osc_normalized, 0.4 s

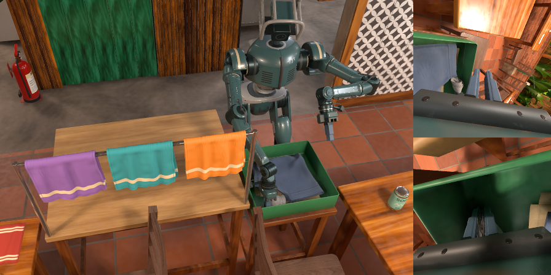R 668 -188 732, 30 0 -95, -95 -3 -30, 10. L 534 124 1010, 71 0 -70, 70 1 71, 12. Base. Camera 1684 -705 2242, -71 15 -69, 19 98 1

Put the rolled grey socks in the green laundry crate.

[0.000, 0.000, 0.000, 0.000, 0.000, 0.000, 0.84, 0.000, 0.000, 0.000, 0.000, 0.000, 0.000, 0.79, 0.000, 0.000, 0.000]
